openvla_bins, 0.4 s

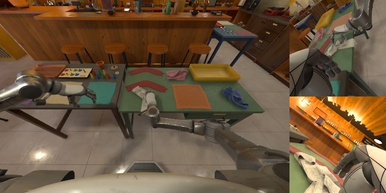R 25 6 795, -4 0 100, -4 -100 0, 44, tips 14 21 134, 25 81 135, 7 81 135, -12 82 132. L -342 40 561, 0 64 77, -87 38 -32, 69, tips 12 -8 134, 25 -94 135, 7 -93 135, -11 -94 131. Base. Head 0 50. Camera 1457, 0 -64 -77

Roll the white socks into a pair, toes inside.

128 122 133 128 128 127 108 128 128 128 128 128 128 128 128 128 128 128 128 128 128 128 128 128 128 170 128 128 128 128 128 128 128 128 128 128 128 128 128 128 128 128 128
